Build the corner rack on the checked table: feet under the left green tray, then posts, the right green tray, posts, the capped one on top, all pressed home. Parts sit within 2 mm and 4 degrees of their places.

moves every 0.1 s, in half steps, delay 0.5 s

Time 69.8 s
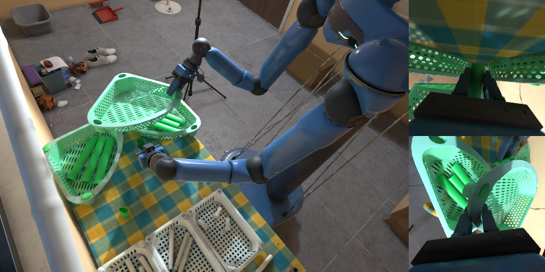C554 R489697437453577457444437447024e588689458 L464720380452556567417497444031e573687347

hold
hold
hold
hold
hold
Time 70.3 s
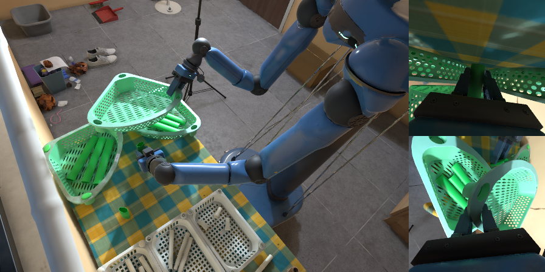C554 R490697437453577457444437447024e588689458 L464724381452555569418500443031e572687347

L500504500498508500500
L500510502498516500500
L500514502498518500500
L500512500498516500500
L502506498
hold
L502500500500502500500
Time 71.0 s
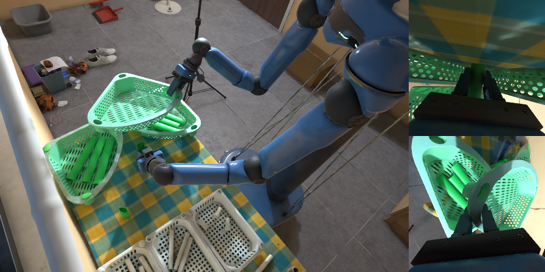C554 R490697437453577457444437447024e588689458 L464725381455555570416500446031e570686347

hold
hold
L500498500500500500521
hold
hold
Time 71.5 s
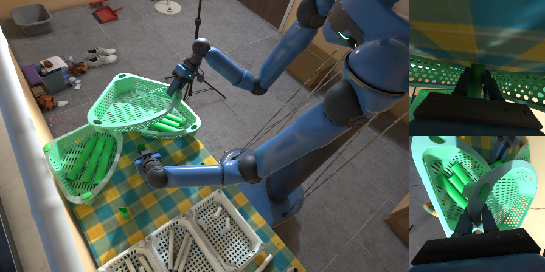C554 R490697437453577457444437447024e588689458 L464727381462556573411500454031e565684346

hold
hold
hold
R500494500 L500496500
R500482500e498484500 L500484500e502486500
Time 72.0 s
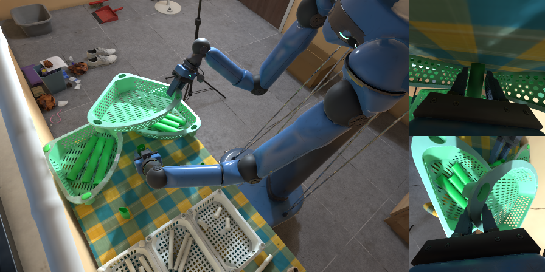C554 R489697437453577457444437447024e588689458 L464727381463556574411500455047e565684346

R500464500e498468500 L502466500e502468500
R502452500e498458500 L502452500e502460500
R502448500e496458499 L502450500e502460500
R502452500e496460499 L500454500e502460500
R500462500e500462500 L500462500e500462500
R500464500e502462500 L500464500e500462500
